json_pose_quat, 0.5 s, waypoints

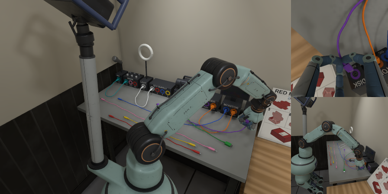R 527 -325 48, 19 9 -98, 86 45 22, 0, tips 0 0 131, 11 9 131, -9 5 130. Base. Camera -437 -279 786, 70 46 -54, 52 -85 -4
{"arm": {"position": [0.527, -0.325, 0.048], "rotation": [0.059, 0.514, 0.851, 0.091], "gripper": 0.000, "thumb": [0.000, 0.000, 0.131], "index": [0.011, 0.009, 0.131], "middle": [-0.009, 0.005, 0.130]}, "base": [0.000, 0.000, 0.000]}

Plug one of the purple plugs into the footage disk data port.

{"arm": {"position": [0.535, -0.325, 0.025], "rotation": [0.061, 0.515, 0.850, 0.091], "thumb": [0.000, 0.009, 0.123], "index": [-0.004, -0.002, 0.119], "middle": [0.002, -0.002, 0.121]}}
